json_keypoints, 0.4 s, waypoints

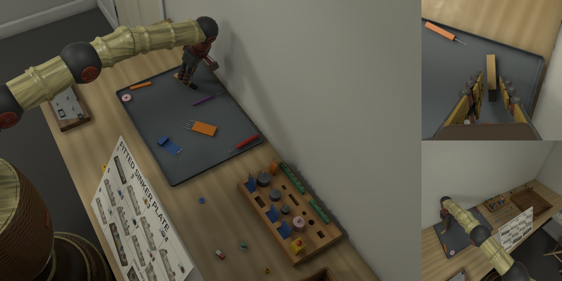R 750 418 55, -21 27 -94, 79 62 0, 31. Base. Camera 599 -695 1196, 12 57 -81, 98 -22 -1
{"arm": {"points": [775.2, 386.2, 167.4, 730.1, 402.6, 54.4, 770.4, 434.3, 54.6]}, "base": [0.0, 0.0, 0.000]}

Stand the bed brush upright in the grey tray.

{"arm": {"points": [774.7, 386.4, 144.9, 730.0, 403.5, 31.9, 770.6, 434.7, 32.2]}, "base": [-0.4, 0.7, 0.000]}
